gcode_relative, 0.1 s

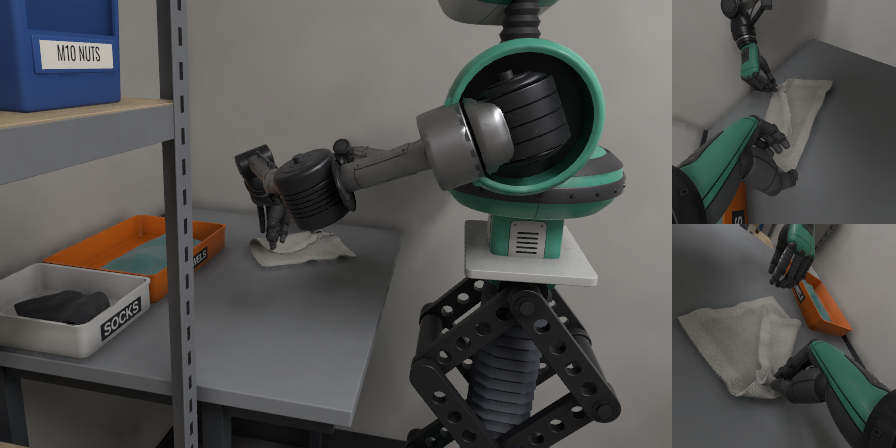R 454 -421 34, 3 4 -100, 57 82 5, 0, tips 21 42 125, 22 55 127, 6 48 125, -12 47 122, -28 49 110. L 472 -166 71, 0 1 -100, -1 100 1, 33, tips 15 -23 124, 21 -71 126, 4 -71 126, -13 -71 121, -28 -74 109. Base. Camera 106 942 470, 20 -94 -29, -97 -22 5

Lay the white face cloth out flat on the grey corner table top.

T1 G91 G1 X0.3 Y-0.6 Z-0.1
T1 M100 (thumb) -2.5 -19.5 9.5
T1 M100 (index) 1.4 15.5 5.8
T1 M100 (middle) 0.2 12.8 3.5
T1 M100 (ring) -0.5 9.4 0.5
T1 M100 (little) -1.0 8.1 0.5
T2 G91 G1 X0.0 Y0.0 Z0.0 A0.0 B0.0 C0.0 S33.8
